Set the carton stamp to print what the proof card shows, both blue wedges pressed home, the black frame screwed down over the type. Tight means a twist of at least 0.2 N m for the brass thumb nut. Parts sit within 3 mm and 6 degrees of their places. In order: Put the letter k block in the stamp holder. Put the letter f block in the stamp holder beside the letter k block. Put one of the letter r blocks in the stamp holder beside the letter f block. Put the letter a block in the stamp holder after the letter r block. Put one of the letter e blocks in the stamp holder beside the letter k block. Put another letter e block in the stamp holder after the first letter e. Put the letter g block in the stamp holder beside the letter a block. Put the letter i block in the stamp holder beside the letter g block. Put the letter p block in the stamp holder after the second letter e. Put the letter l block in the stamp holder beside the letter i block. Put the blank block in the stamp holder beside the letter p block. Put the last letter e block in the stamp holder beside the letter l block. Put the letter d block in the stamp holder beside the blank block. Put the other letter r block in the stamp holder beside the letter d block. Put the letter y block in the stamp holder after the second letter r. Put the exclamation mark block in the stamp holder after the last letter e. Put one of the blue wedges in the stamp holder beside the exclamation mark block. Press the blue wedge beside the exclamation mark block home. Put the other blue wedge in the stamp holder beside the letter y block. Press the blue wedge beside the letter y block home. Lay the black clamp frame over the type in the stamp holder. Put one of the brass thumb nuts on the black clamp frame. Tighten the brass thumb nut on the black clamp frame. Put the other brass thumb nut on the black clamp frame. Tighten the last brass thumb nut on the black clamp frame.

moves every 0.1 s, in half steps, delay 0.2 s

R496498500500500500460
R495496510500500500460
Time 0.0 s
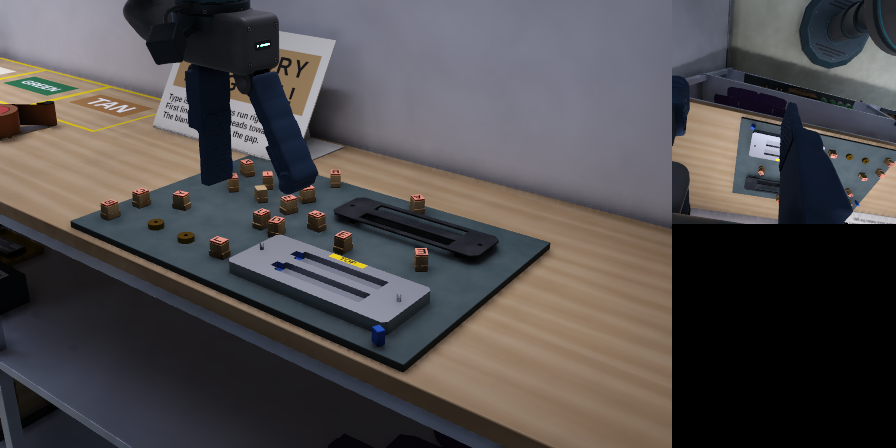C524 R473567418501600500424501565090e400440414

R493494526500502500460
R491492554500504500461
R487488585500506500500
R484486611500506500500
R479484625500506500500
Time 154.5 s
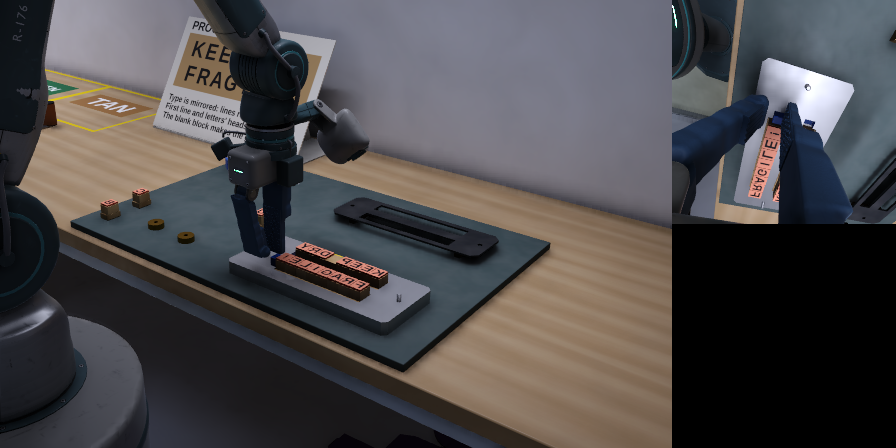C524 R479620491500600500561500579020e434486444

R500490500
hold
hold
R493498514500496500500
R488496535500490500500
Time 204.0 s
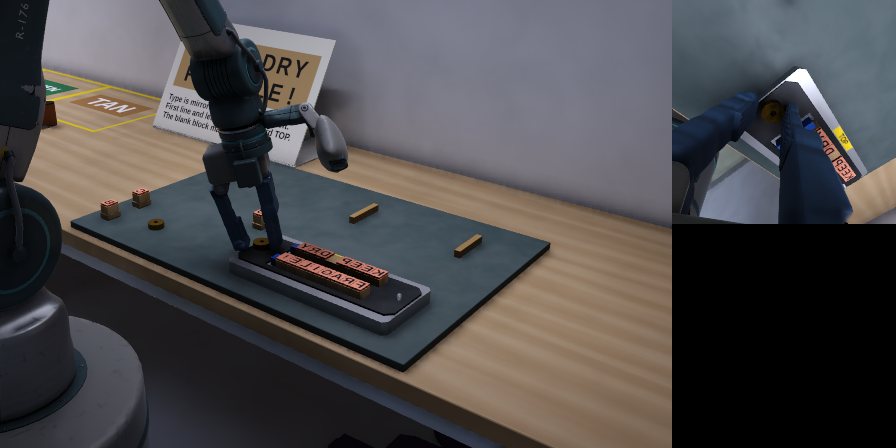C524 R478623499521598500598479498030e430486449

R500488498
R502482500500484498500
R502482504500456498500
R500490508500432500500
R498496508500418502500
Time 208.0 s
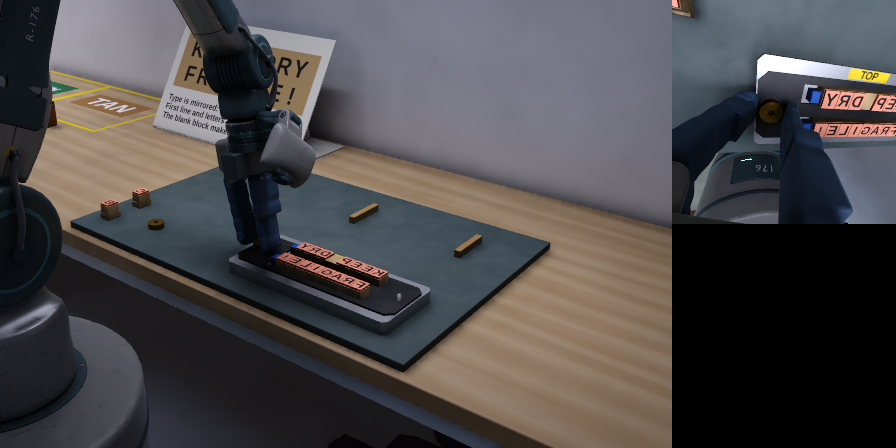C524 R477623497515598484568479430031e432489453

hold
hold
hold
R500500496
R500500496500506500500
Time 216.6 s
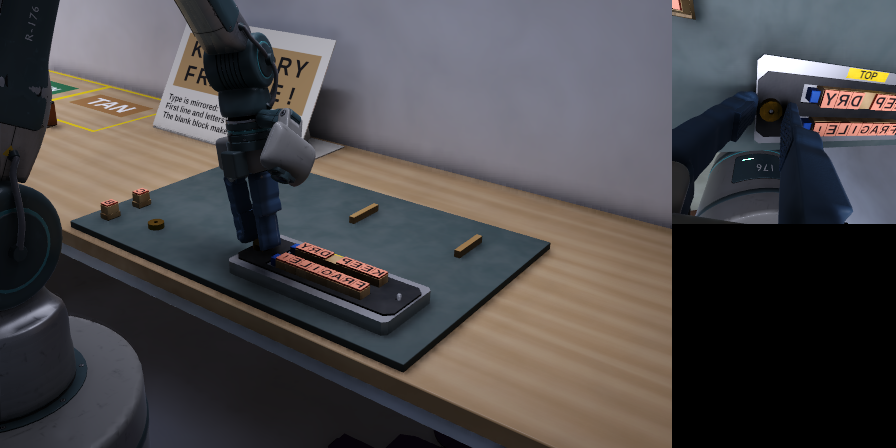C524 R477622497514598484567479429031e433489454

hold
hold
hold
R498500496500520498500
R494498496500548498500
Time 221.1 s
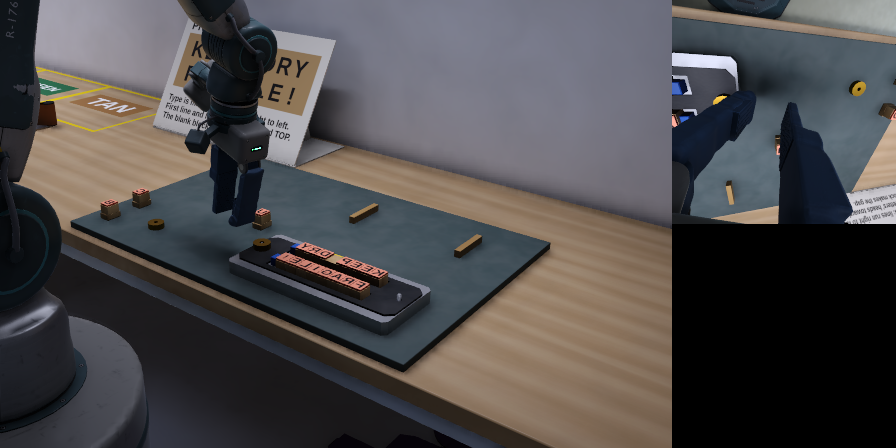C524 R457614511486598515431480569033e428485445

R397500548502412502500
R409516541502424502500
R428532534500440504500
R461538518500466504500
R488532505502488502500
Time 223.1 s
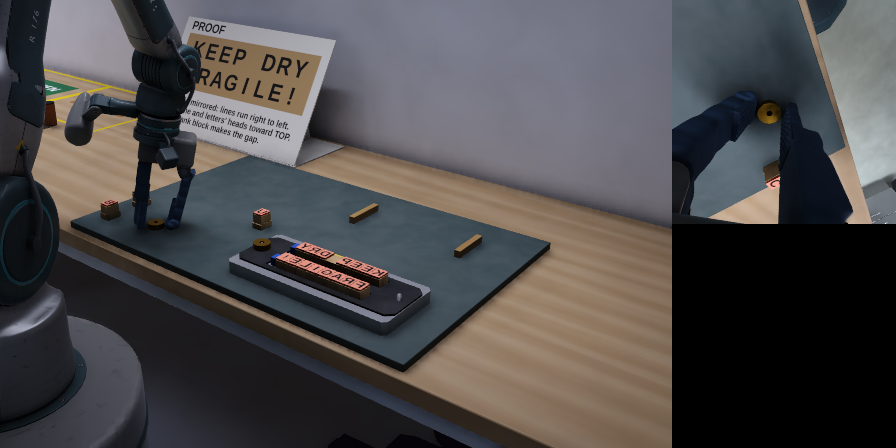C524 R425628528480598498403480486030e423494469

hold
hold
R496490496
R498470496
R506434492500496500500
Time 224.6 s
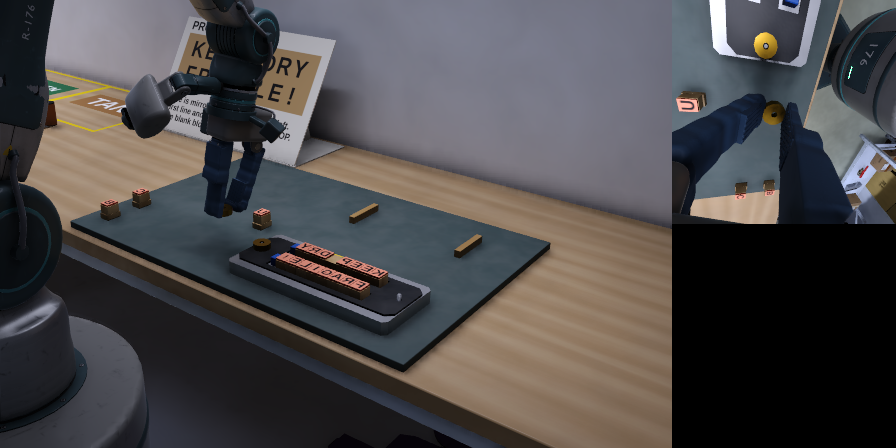C524 R460613503484598485435478427023e430488452

R606498426500440496500
R604498426500440498500
R606498426498440498500
R606500428498442496500
R604500428498442496500
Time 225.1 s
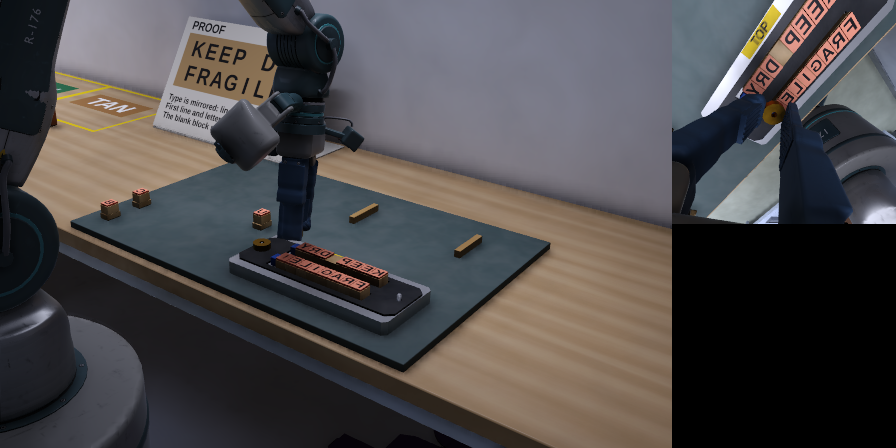C524 R488613483494598480482479404023e438488447

R602500432500442496500
R596502435500446496500
R577514446498456496500
R556524461498466498500
R540528474498476498500
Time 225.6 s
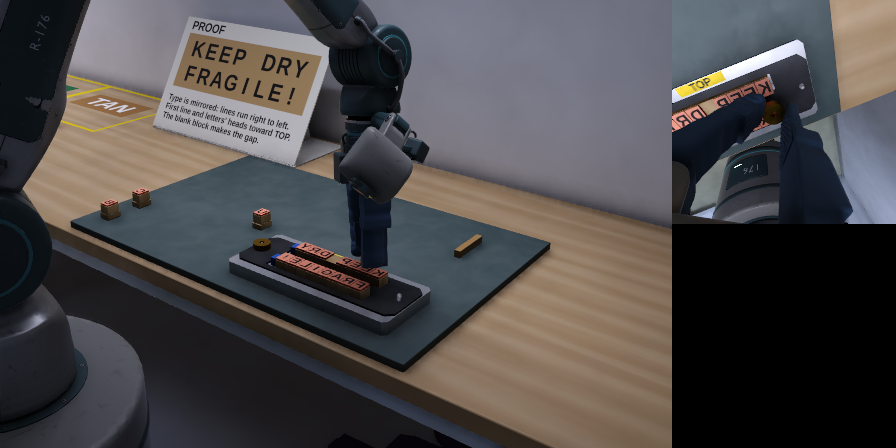C524 R515614465506598481531480407023e447490442

R525526483500484498500
R511514491
R500502496500496498500
hold
R498498500
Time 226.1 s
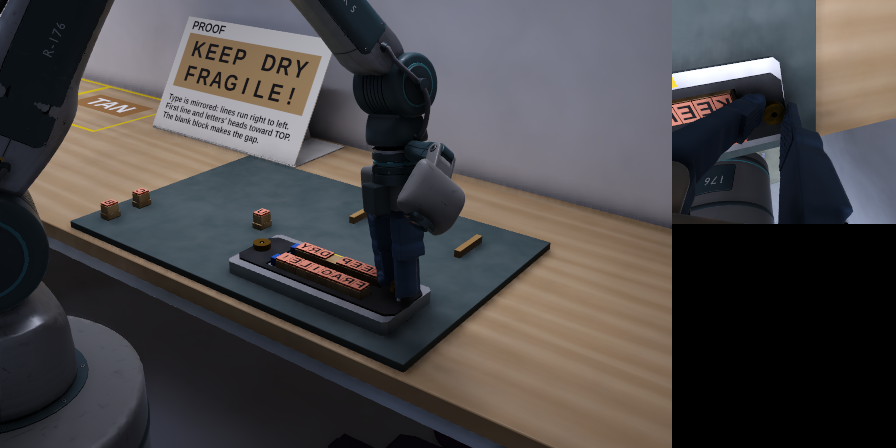C524 R523620460509598481545479413023e454492441

hold
hold
R498502498
R496508496
R496512496
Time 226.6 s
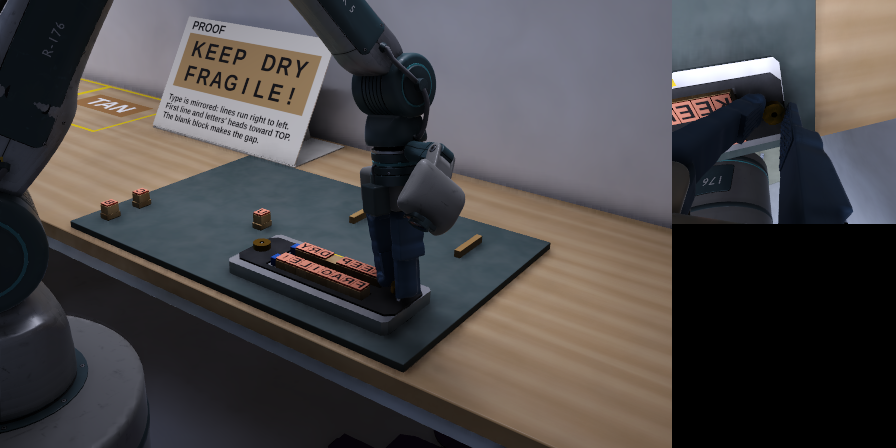C524 R523620460510598481546479414023e454492441

R498508498
R500506498
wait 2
R500498498
R500494498
R500496498
R500498498
R500500498
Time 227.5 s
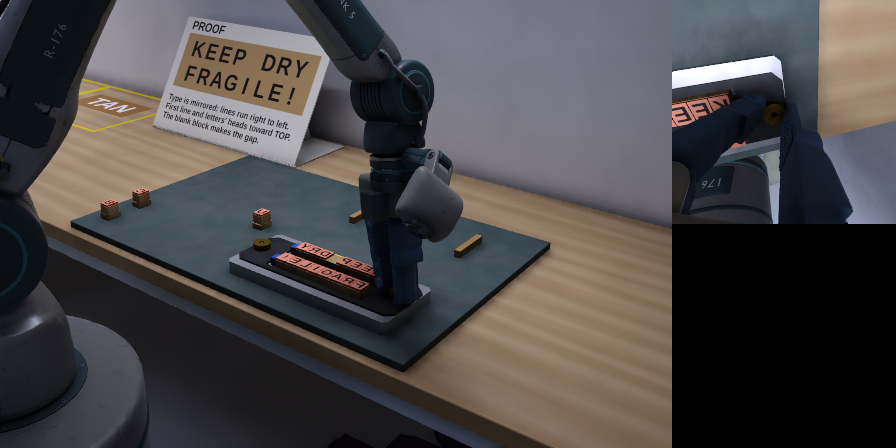C524 R522622460510598481546479414023e455493442

R500504498
hold
hold
R500500498
R500496498
hold
R500498498
R500500498
R500504498
hold
hold
R500500498
R500496496
hold
R498498496
R498500496
R498504496
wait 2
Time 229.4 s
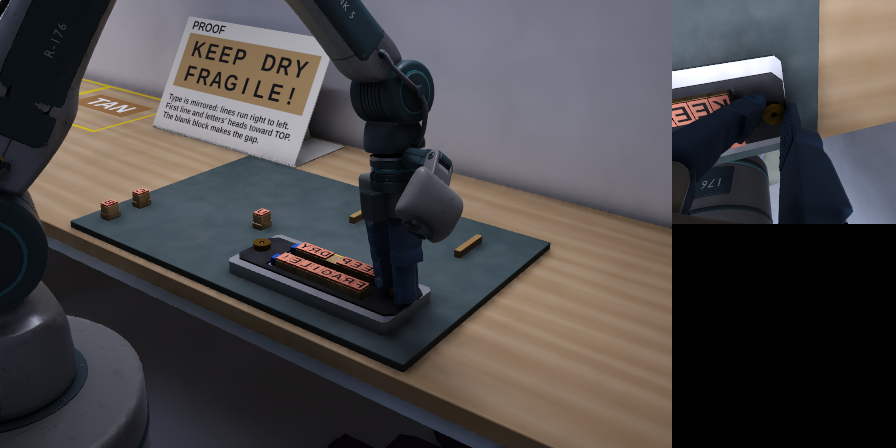C524 R522622460510598481546479414023e455493442

R498500498
R498496498
hold
R498498498
R498500498
R498504498
hold
hold
R500500498
R500496496
hold
R500498496
R500500496
R500504496
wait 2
R496502496498530500500
R492500496498562500500
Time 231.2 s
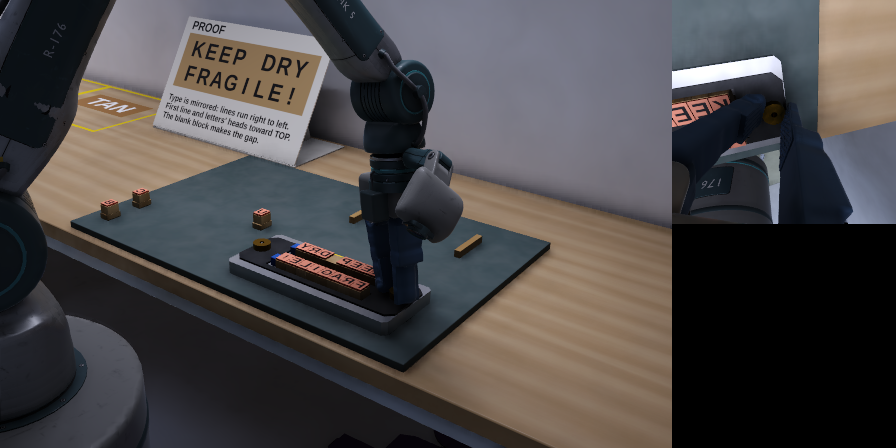C524 R522622460510598481546479414023e455493442

R488500497498590500500
R486500499498608500500
R486500503498618500500
R488500505498620500500
R489500509500620498500
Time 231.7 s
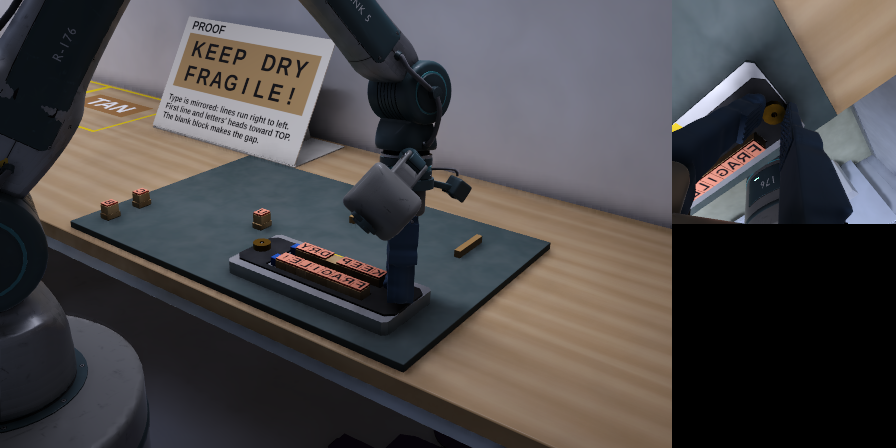C524 R520622460497598479488479403023e459495443

R491500512498620498500
R493500514498620500500
R497500514500620500500
R499500514500618500500
R503500514500618500500
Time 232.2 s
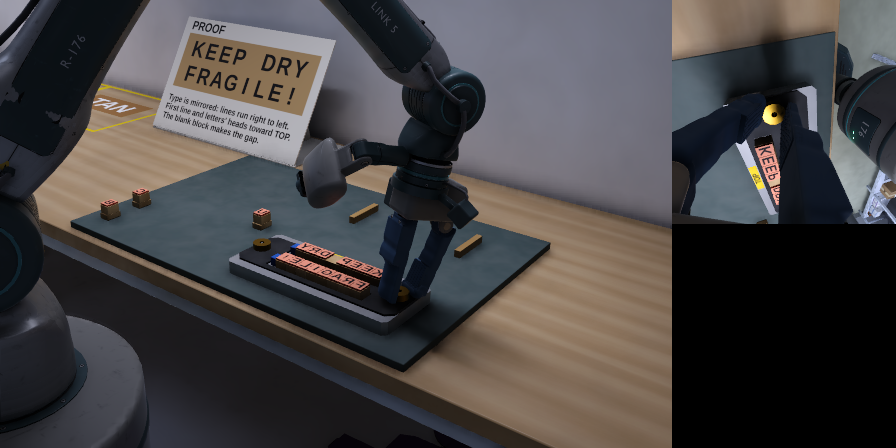C524 R518622462480598492408478467023e463498440

R505500514500620500500
R509500513498620500500
R511500511498620500500
R514500507498618498500
R514500505498618498500
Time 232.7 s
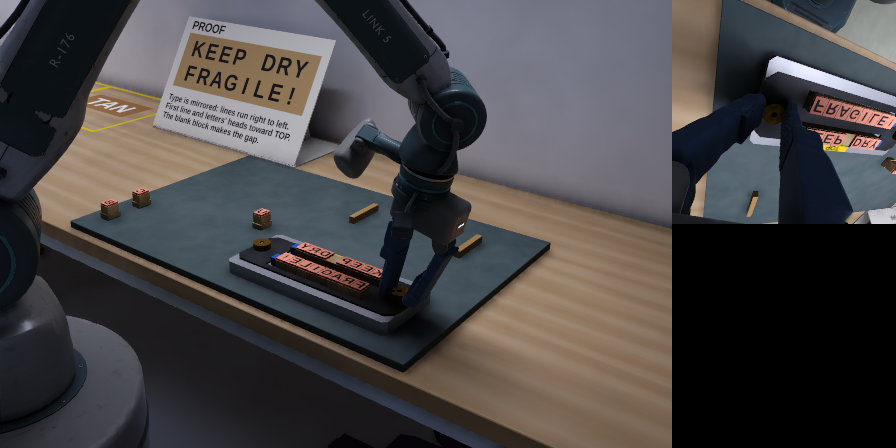C524 R519622465484598515429478567023e462496435

R514500501498618498500
R514500499498616498500
R512502495498610498500
R510502493498602500500
R508502492498594500500
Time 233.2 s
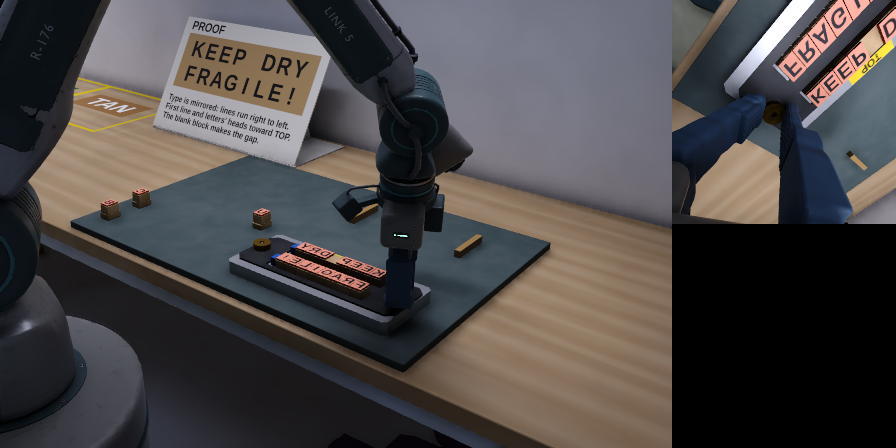C524 R522622466505598521526479594023e455491433

R507502490498588500500
R505502490498588500500
R503502488498588500500
R501502488500588500500
R501502488500590500500
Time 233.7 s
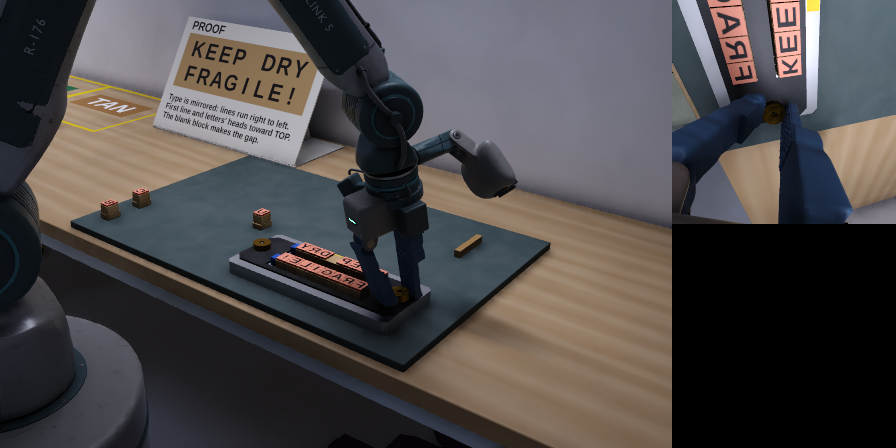C524 R524622464519598509589479540023e451490435

R499502488498590500500
R499502488498584500500
R499502488498576500500
R498502492498550500500
hold
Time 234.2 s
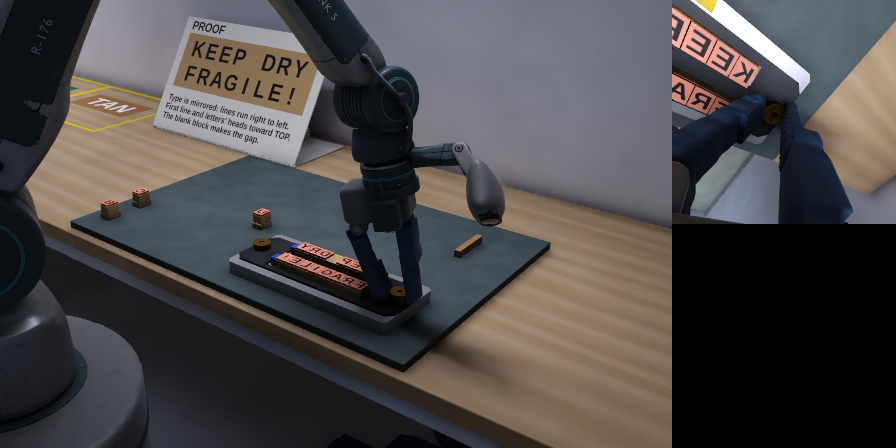C524 R524622461520598492591479464023e451491439

R502500496
hold
R502502496500500500510
R502502496500500500504
hold
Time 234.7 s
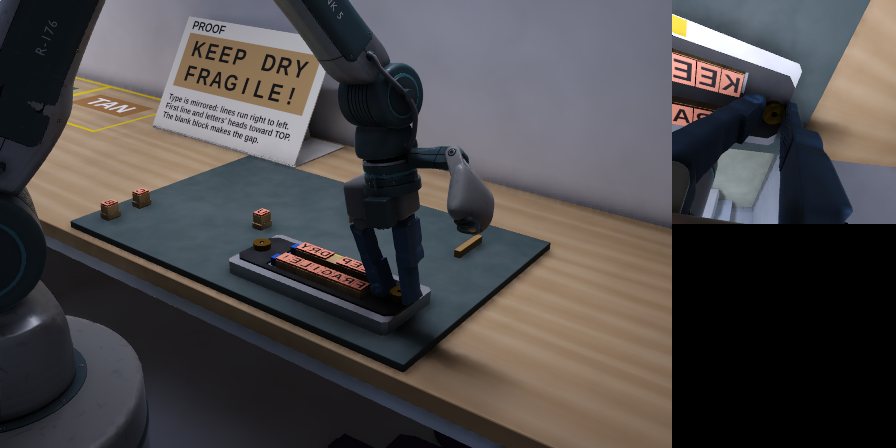C524 R523622461517598488581479445023e452491440

hold
hold
R498490500
R498480500500498498500
R500478502500478498500
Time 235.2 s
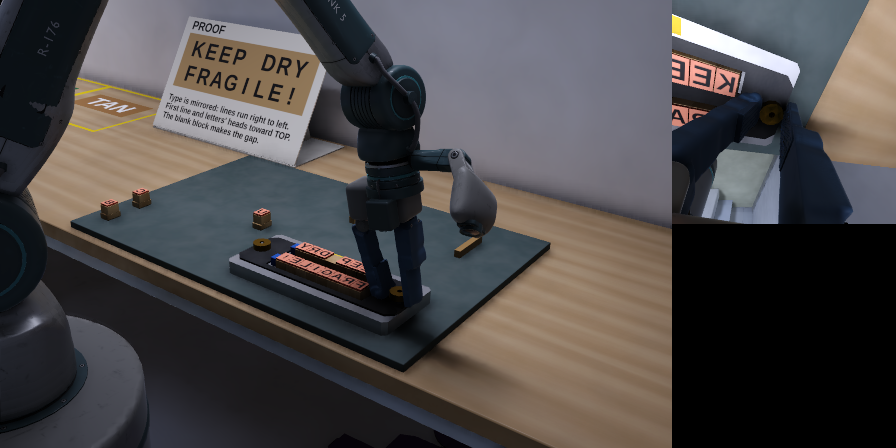C524 R524623460517598488581479445027e453492440

R500482504500452500500
R502490508500428500500
R501496510500414500500
R499498510502408500500
R497498512502408500500
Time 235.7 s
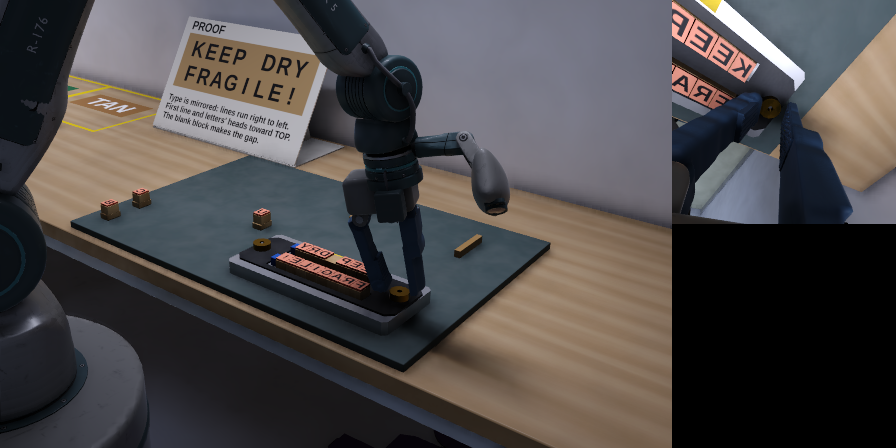C524 R525619462521598495596479481027e449490437

R495496512502410498500
R493496512502410498500
R491498510502410500500
R489498509502406500500
R490498507502400500500
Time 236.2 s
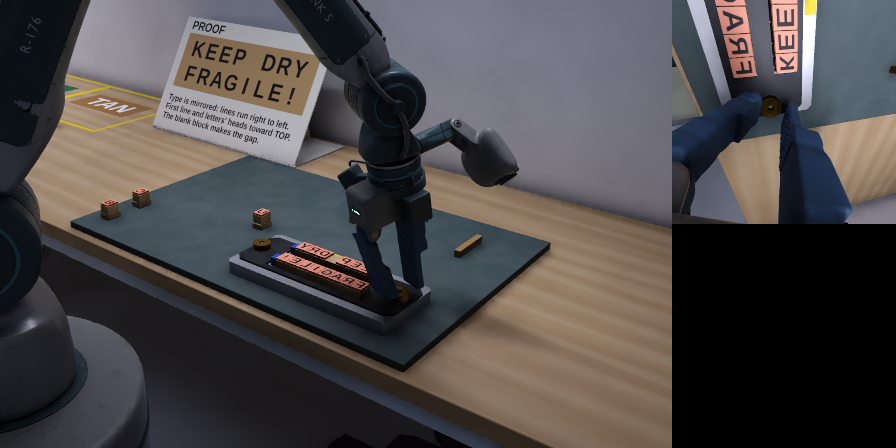C524 R524619465517598512578479559027e449489434

R488496507502394500500
R484496505502390500500
R484496501502388500500
R482498497502388500500
R484498495502388500500
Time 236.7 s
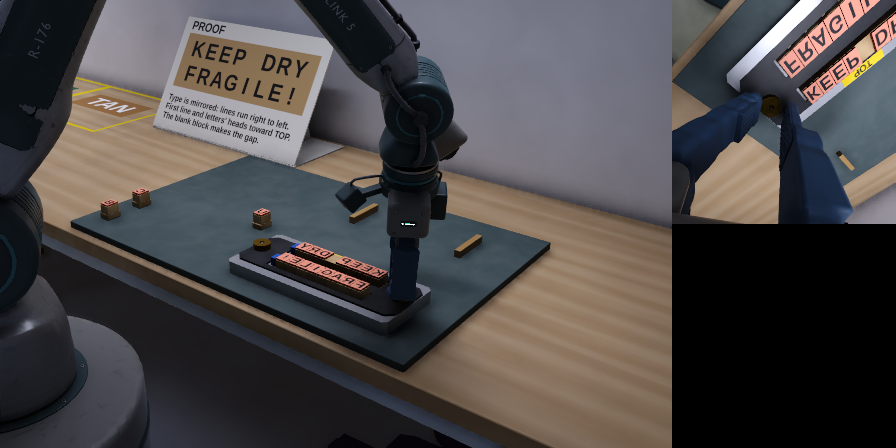C524 R521619466500598521497479598027e454491433

R484498493500388502500
R486498491500388502500
R489498489500388500500
R493498486500388500500
R493498486500390500500
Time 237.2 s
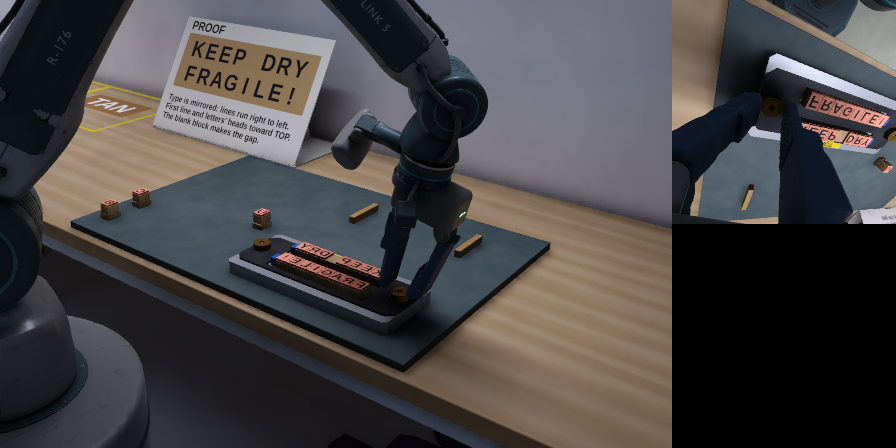C524 R518619465481598510414479546027e460495435

R497498486500390500500
R501496486500388500500
R503498486500388500500
R505498488500390500500
R507498490498390500500
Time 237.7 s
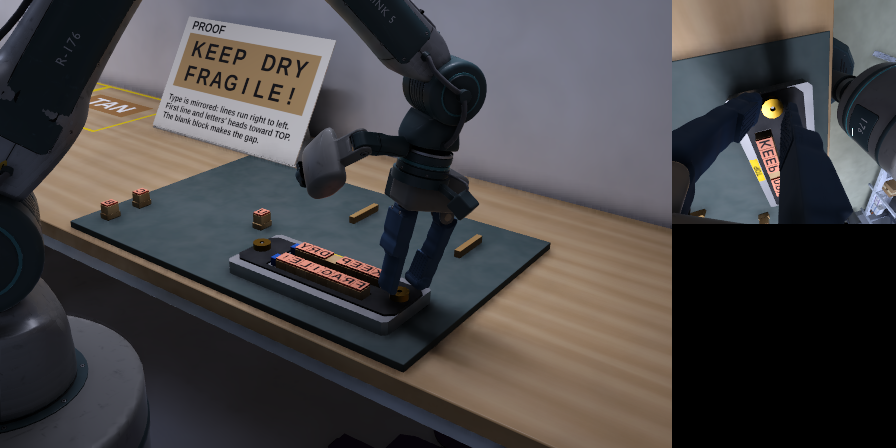C524 R518619461482598490417479449027e461496440

R510496493498388498500
R510498495500394498500
R508502496500412500500
R506504498500438500500
R502502500500470498500
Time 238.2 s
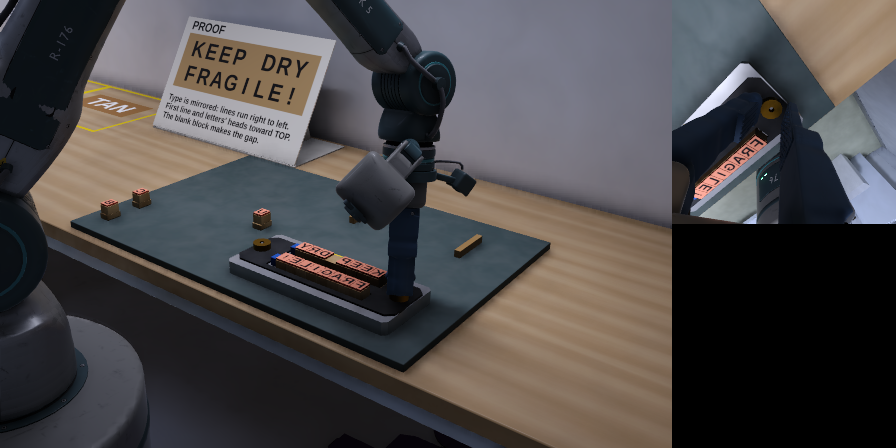C524 R521620459499598479498479402027e457494442

hold
R496498500
hold
hold
hold
R496496500500500500500
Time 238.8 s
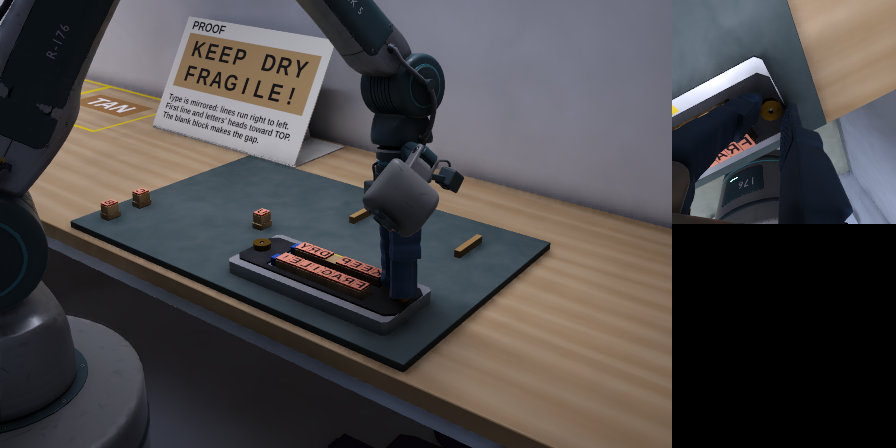C524 R522620459504598479518479404027e455493442

R496496502
hold
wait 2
R498506498
R498514498
R498512500
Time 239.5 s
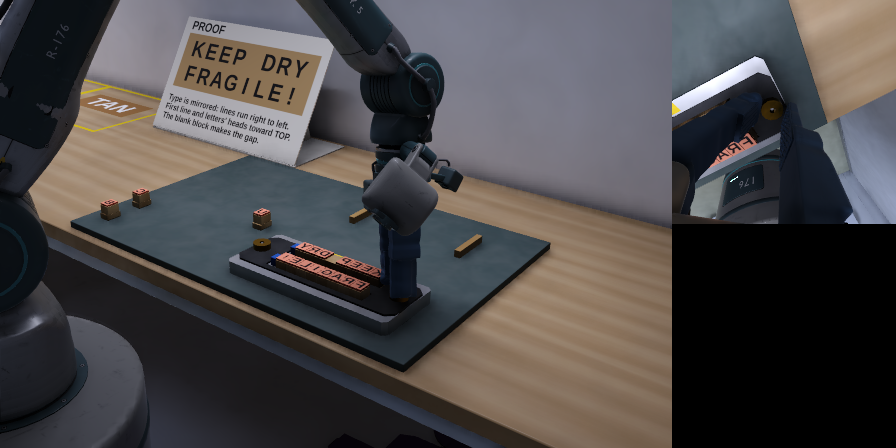C524 R521620459504598479518479404027e455493442

R498506500500500500474
hold
hold
hold
hold
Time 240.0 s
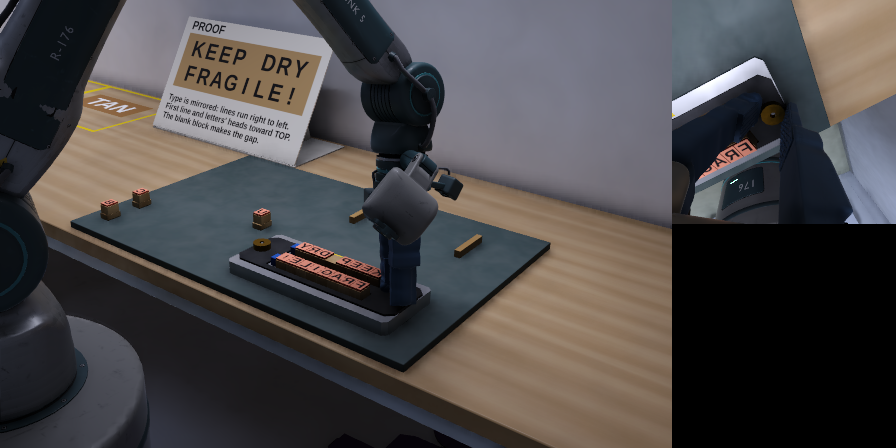C524 R521623459504598479518479404025e457494442

hold
R496498498500504500500
R494496500500528500500
R490496499500556500500
R488496501500584500500
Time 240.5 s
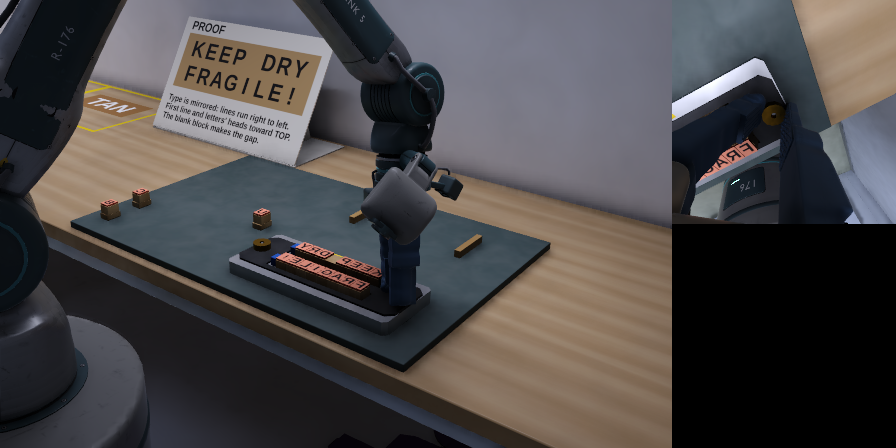C524 R521623459503598479514478403023e457494443

R486496505500602500500
R488496507498610500500
R487496509498612500500
R491496512498612500500
R493496514500610500500
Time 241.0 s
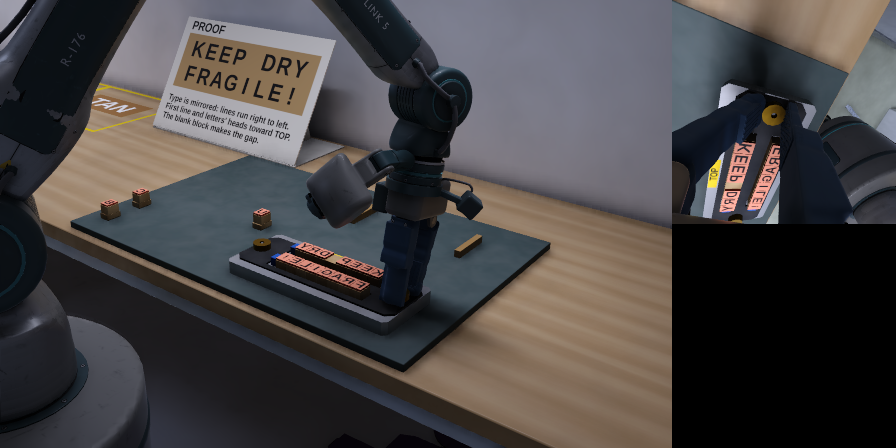C524 R519623460486598484436478426023e462497442

R495496514500610500500
R499496514498612500500
R501496514498612500500
R503496514500610498500
R507496512500610498500
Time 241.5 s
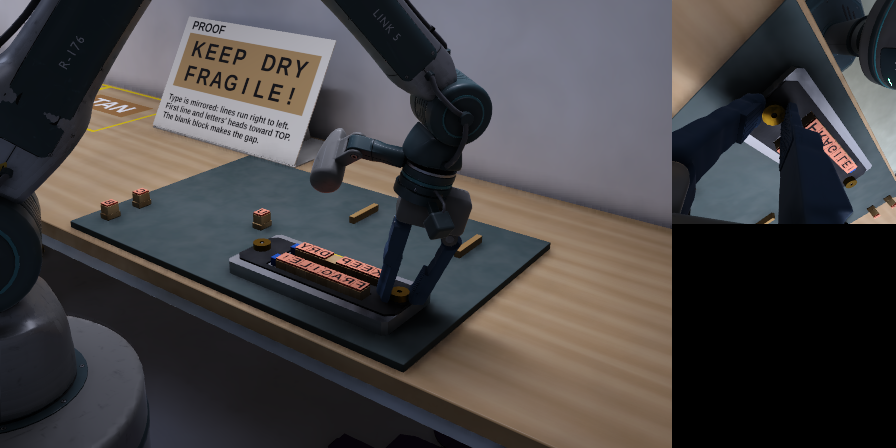C524 R518623463478598504404478518023e464497438

R509496511500612500500
R512496509498612500500
R512496505498612498500
R512496503498610498500
R512496499498610498500
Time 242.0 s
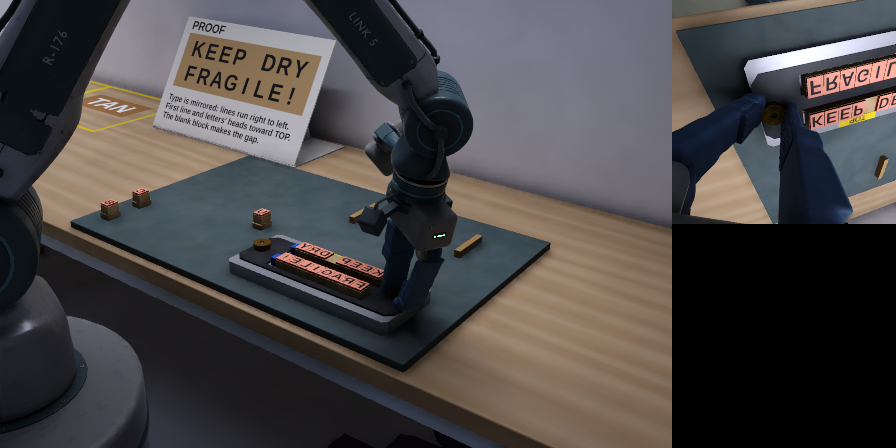C524 R520623466492598520467478592023e460494434

R510498497498606500500
R510498495498602500500
R508498492498596498500
R507498490498590498500
R505498490498586500500
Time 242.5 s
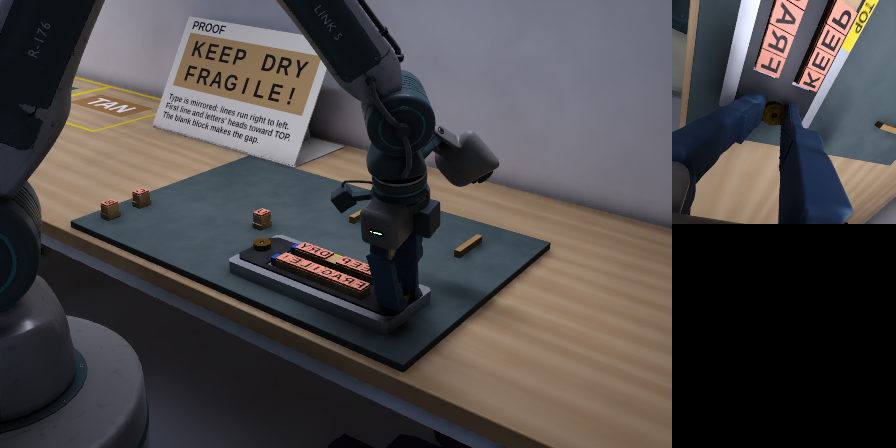C524 R523623465512598517559479578023e454491434

R503498490500586500500
R501498488500586500500
R499498488498588500500
R497498488498590500500
R495498488500590500500
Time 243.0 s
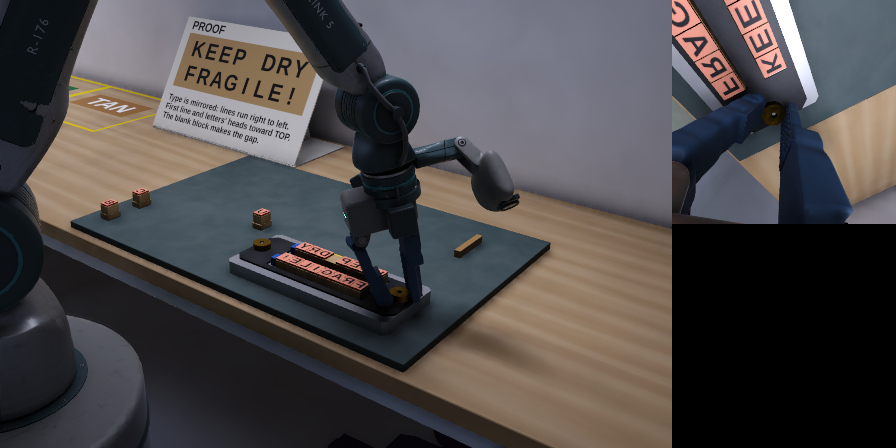C524 R524623463521598503597479511023e451490436

R495498490500582500500
R497498490498564500500
R498498494500534500500
hold
hold
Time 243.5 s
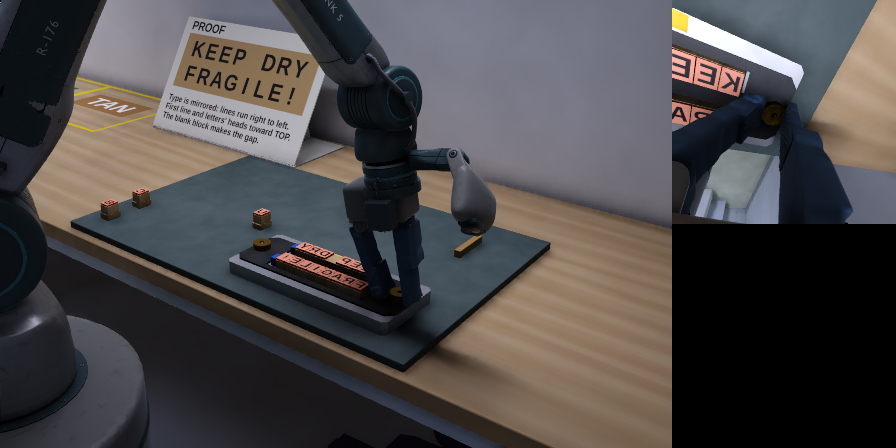C524 R524623461518598488581479446023e452491440

R500498496500500500510
R500498496500500500504
R500494496
R496488500
R498480504498490498500
R500480504500466498500
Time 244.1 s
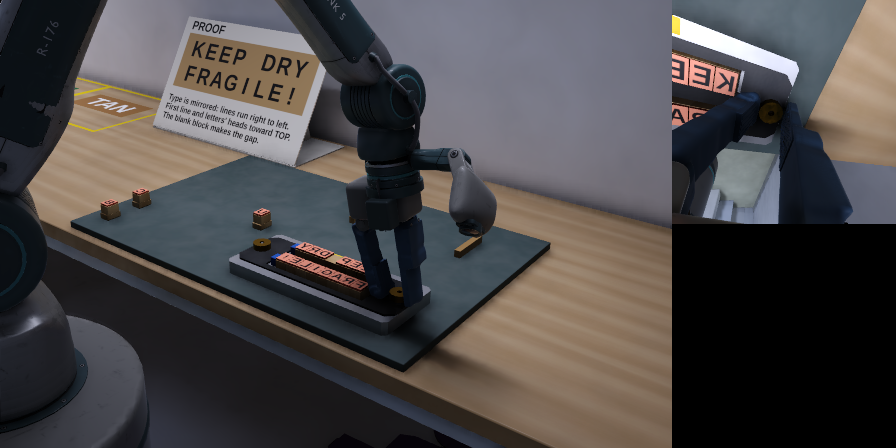C524 R524623460517598488580479444027e453491439

R500488506500440500500
R502494508500422500500
R501496512502412500500
R499496512502408500500
R497496510502408500500
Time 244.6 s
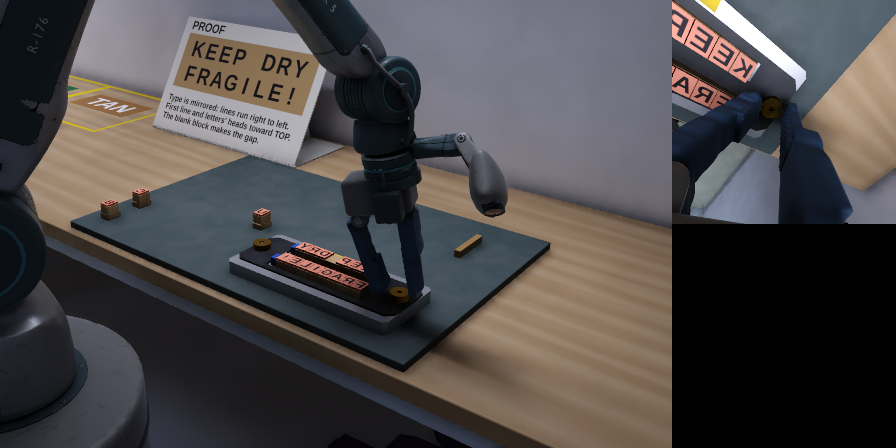C524 R524620462521598495595479479027e449490437

R495498510502410500500
R491498512502410500500
R491498510502410500500
R489496509502404498500
R488496507502398500500
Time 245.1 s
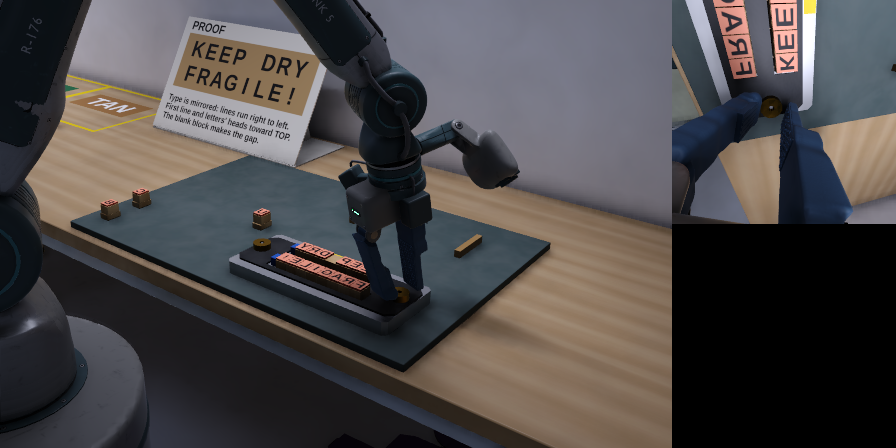C524 R524620465517598512579479557027e450489434

R486496507502392500500
R484498503502388500500
R482498499502388500500
R484498497502388502500
R484498495502388502500
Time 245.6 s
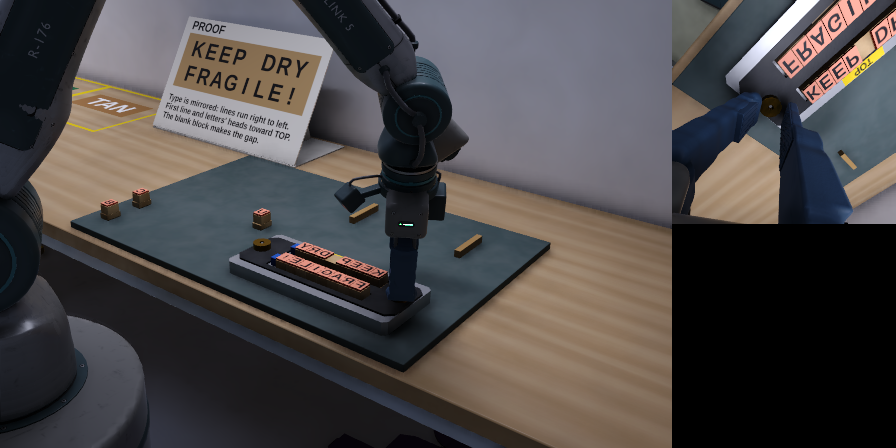C524 R521620466500598521499479598027e455491433

R486498493502388500500
R487496489500388500500
R489496487500388500500
R493498486500388500500
R495500486500388500500
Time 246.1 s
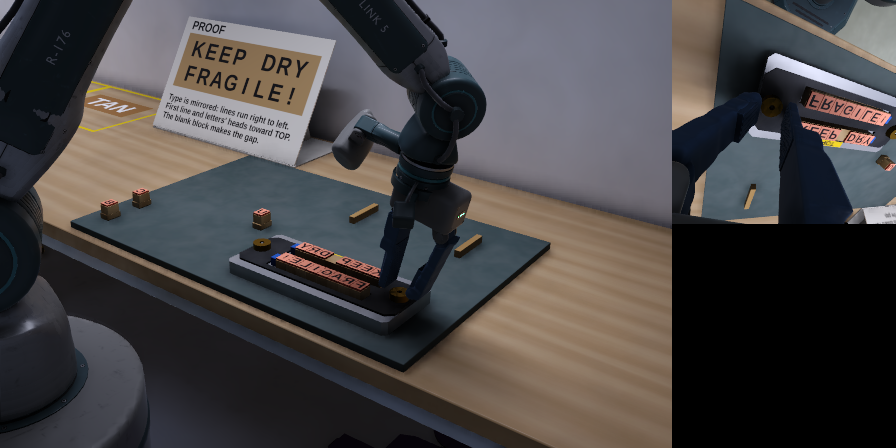C524 R518619465482598511415479548027e460495436

R499498486500390500500
R501496486498390500500
R503496486498388500500
R507498488500388500500
R509498490500390500500
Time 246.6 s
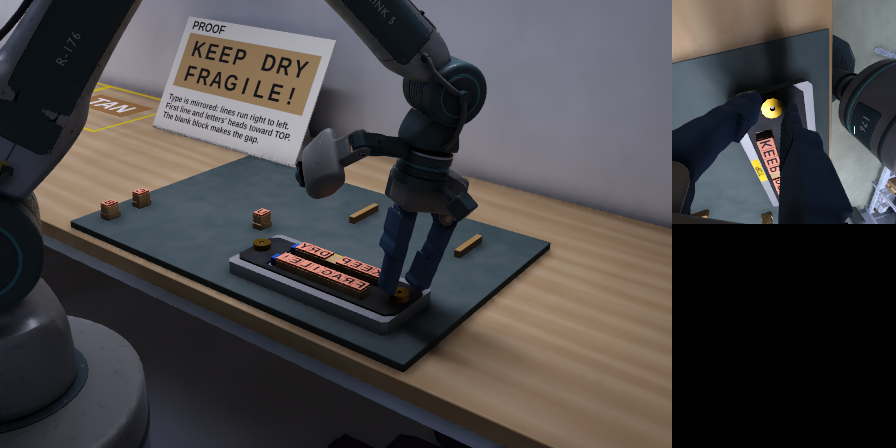C524 R518620461482598490415479451027e461496440

R510498493500390498500
R508500496500402498500
R508504498500420498500
R504504500498450500500
hold
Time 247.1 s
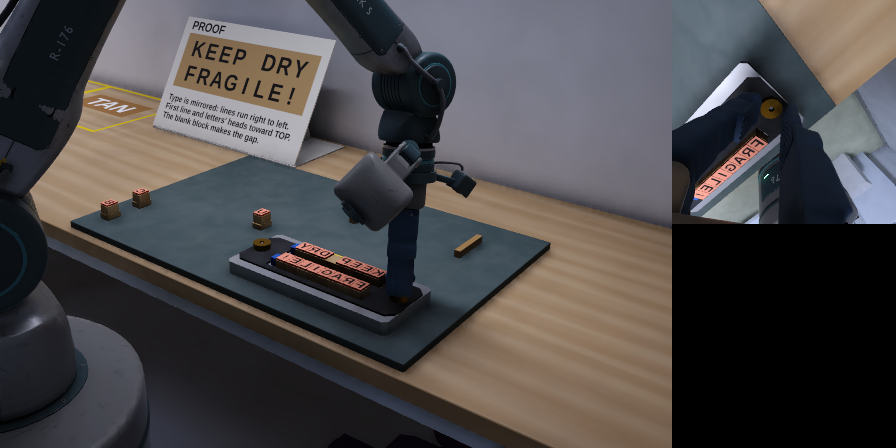C524 R521620459499598479496479402027e456494442

R498498500500498498500
hold
hold
R498504500
R498512500
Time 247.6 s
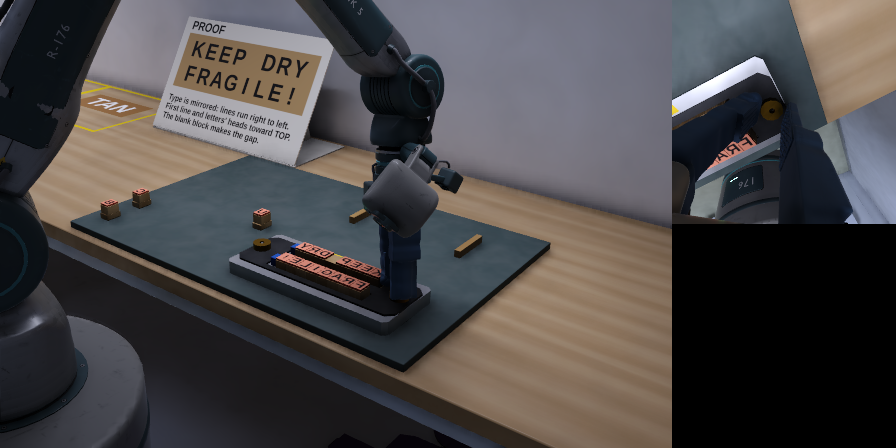C524 R521621459504598479518478404027e455493442

R498512500
R498506500500500500473
hold
hold
hold
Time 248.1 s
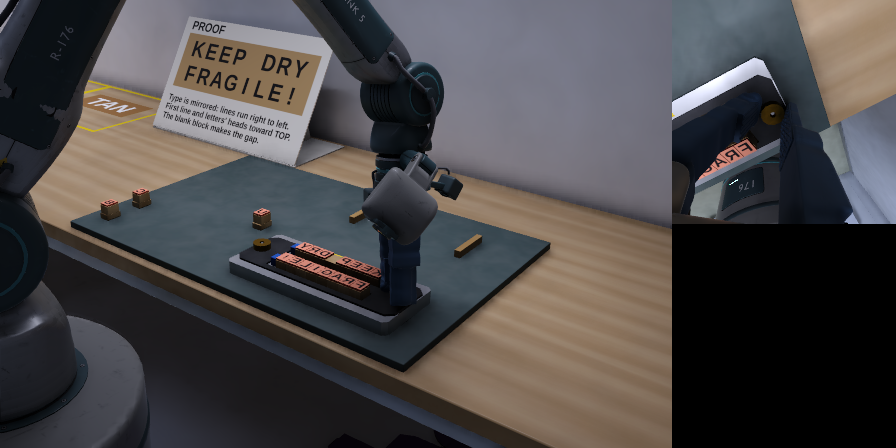C524 R521623459504598479518479404027e457494442

R496498498500504500500
R494498500500528500500
R490496499500556500500
R488496501500584500500
R486496503500602500500
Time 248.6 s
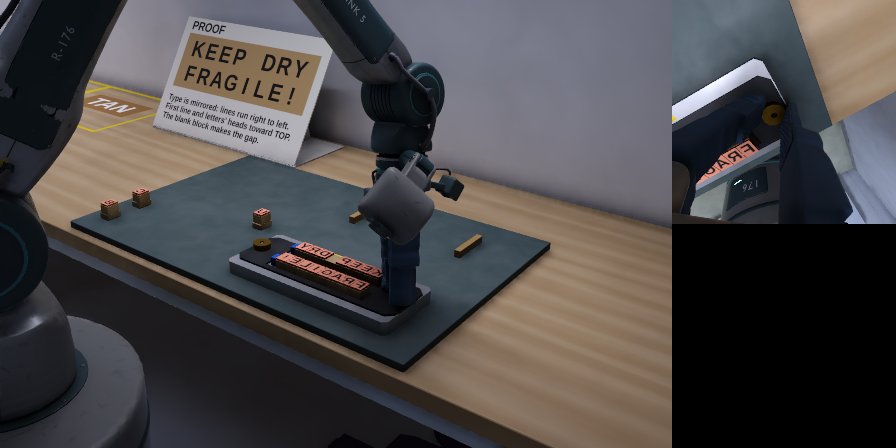C524 R521623459502598478510478403023e457495443

R488496507500610500500
R487496509500612500500
R491496512500612500500
R493496514500610500500
R495496514498610500500
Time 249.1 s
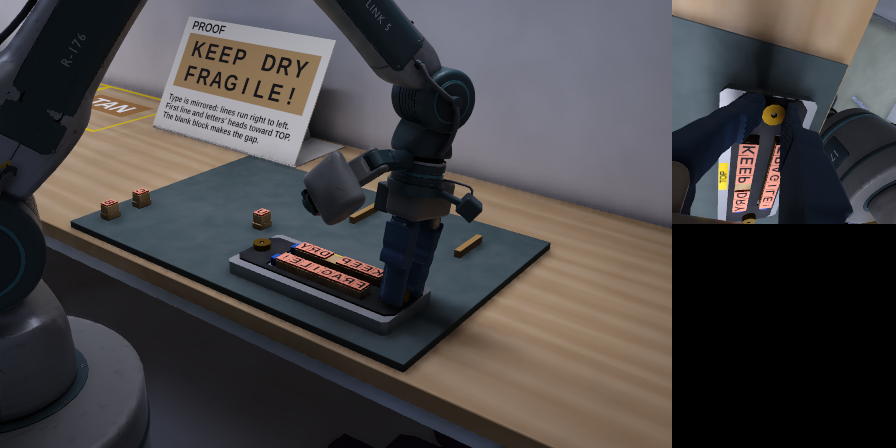C524 R518623460484598485429479433023e462497442

R499496514498612500500
R501496514500612500500
R505496514500612500500
R507496512500610500500
R509498511500610498500
